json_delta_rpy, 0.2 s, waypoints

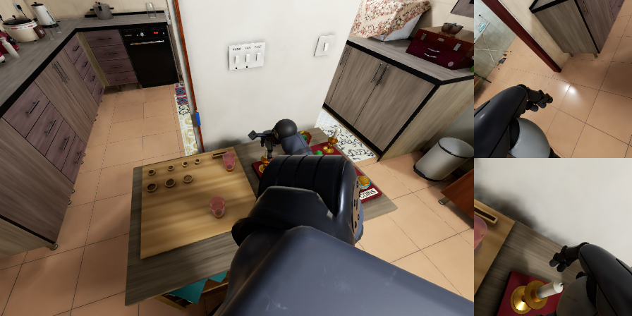R 253 -642 145, 0 0 -100, 58 -82 0, 74, tips 15 2 124, 24 91 125, 6 91 125, -10 41 65, -22 39 59. L 399 340 297, 0 0 -100, -98 -20 0, 96, tips 15 12 123, 21 -106 124, 4 -106 125, -13 -107 122, -28 -104 102. Base. Head -61 47. Camera 88 -70 726, 33 -60 -73, -88 -48 0

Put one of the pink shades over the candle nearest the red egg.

{"right": {"position": {"x": 22.1, "y": 9.7, "z": 15.9}, "rotation": {"roll": 0.0, "pitch": 0.0, "yaw": 3.0}, "thumb": {"thumb_x": 0.1, "thumb_y": 0.1, "thumb_z": 0.0}, "index": {"index_x": 0.0, "index_y": 0.1, "index_z": 0.0}, "middle": {"middle_x": -0.1, "middle_y": 0.2, "middle_z": -0.3}, "ring": {"ring_x": 0.0, "ring_y": 0.1, "ring_z": 0.4}, "little": {"little_x": 0.6, "little_y": 0.7, "little_z": 0.6}}, "left": {"position": {"x": 0.1, "y": 0.0, "z": 0.0}}}
